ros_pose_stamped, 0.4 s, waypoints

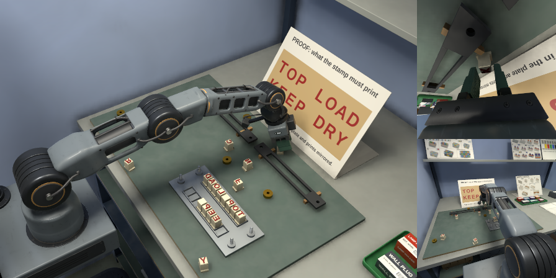R 753 -79 54, 27 -20 -94, 61 79 1, 30. Base. Camera -12 -851 1070, 39 62 -69, 84 -54 0
pose: {position: {x: 0.7528, y: -0.0788, z: 0.0540}, orientation: {x: 0.319, y: 0.932, z: -0.050, w: 0.163}}
gripper: {position: 0.0299}
base: {forward: 0.0000, left: 0.0000, turn_left: 0.000}

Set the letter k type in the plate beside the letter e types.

pose: {position: {x: 0.7528, y: -0.0787, z: 0.0479}, orientation: {x: 0.319, y: 0.932, z: -0.050, w: 0.164}}
